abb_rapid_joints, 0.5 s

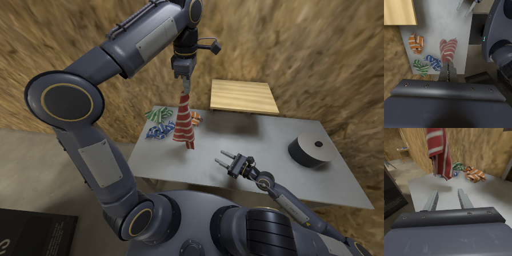R joints 94 93 67 137 95 -18 -39, 363 -96 164, 51 84 -21, 86 -52 0, 49. L joints -22 26 17 60 -24 106 119, 448 85 502, 0 0 -100, -100 8 0, 2. Torso joints 584. Base. Head 8 52. Camera 46 9 791, 61 9 -79, 14 -99 0
T_ROB_R: MoveAbsJ [93.6,92.9,67.0,137.1,95.5,-17.6,-39.4], vmax, fine, tool0;
T_ROB_R: g_MoveTo 49.0;
T_ROB_L: MoveAbsJ [-21.8,26.1,17.4,60.5,-24.0,106.1,119.2], vmax, fine, tool0;
T_ROB_L: g_MoveTo 1.9;
Set_torso [583.7];
Set_base [0.0,0.0,0.0];
Set_head [8.0,52.0];

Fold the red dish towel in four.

T_ROB_L: g_MoveTo 2.5;
Set_base [0.0,-0.1,0.0];
Set_head [7.9,51.9];
